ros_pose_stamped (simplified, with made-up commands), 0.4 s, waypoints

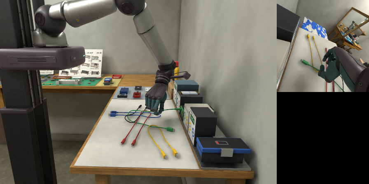R 497 -46 63, -4 -11 -99, -43 -89 12, 5, tips 18 32 106, 18 62 108, 6 44 74, -10 40 66, -21 39 59. Base. Camera 439 -809 377, -3 96 -27, 100 3 0
pose: {position: {x: 0.4971, y: -0.0461, z: 0.0627}, orientation: {x: 0.973, y: -0.224, z: -0.005, w: 0.060}}
gripper: {position: 0.0054}
thumb: {thumb_x: 0.0176, thumb_y: 0.0322, thumb_z: 0.1062}
index: {index_x: 0.0180, index_y: 0.0616, index_z: 0.1080}
middle: {middle_x: 0.0063, middle_y: 0.0436, middle_z: 0.0743}
ring: {ring_x: -0.0096, ring_y: 0.0404, ring_z: 0.0657}
little: {little_x: -0.0213, little_y: 0.0387, little_z: 0.0594}
base: {forward: 0.0000, left: 0.0000, turn_left: 0.000}

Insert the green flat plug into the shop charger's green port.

pose: {position: {x: 0.5221, y: -0.0599, z: -0.0012}, orientation: {x: 0.965, y: -0.232, z: -0.005, w: 0.124}}
gripper: {position: 0.0052}
thumb: {thumb_x: 0.0181, thumb_y: 0.0317, thumb_z: 0.1065}
index: {index_x: 0.0180, index_y: 0.0612, index_z: 0.1080}
middle: {middle_x: 0.0062, middle_y: 0.0437, middle_z: 0.0744}
ring: {ring_x: -0.0097, ring_y: 0.0404, ring_z: 0.0658}
little: {little_x: -0.0209, little_y: 0.0389, little_z: 0.0591}
